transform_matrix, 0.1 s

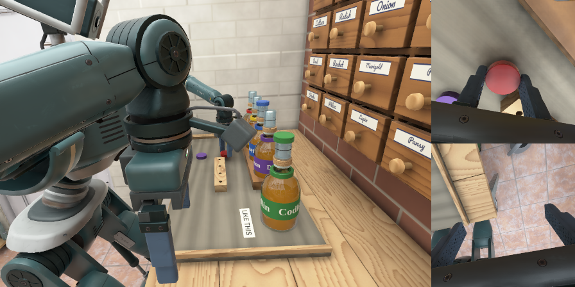R 310 -318 234, 0 0 -100, 0 -100 0, 110. L 394 330 44, 0 0 -100, 50 -86 0, 45. Base. Camera 371 -546 443, -2 93 -38, 100 0 -5
right matrix: 1.000 0.000 -0.001 0.310 0.000 -1.000 0.000 -0.318 -0.001 0.000 -1.000 0.234; gripper: 0.110
left matrix: 0.864 0.503 0.003 0.394 0.503 -0.865 0.000 0.330 0.002 0.001 -1.000 0.044; gripper: 0.045
base: 0.000 0.000 0.000

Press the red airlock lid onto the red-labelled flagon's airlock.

right matrix: 1.000 0.000 -0.001 0.310 0.000 -1.000 0.000 -0.318 -0.001 0.000 -1.000 0.233
left matrix: 0.865 0.503 0.001 0.401 0.503 -0.865 0.000 0.338 0.001 0.001 -1.000 0.085; gripper: 0.039
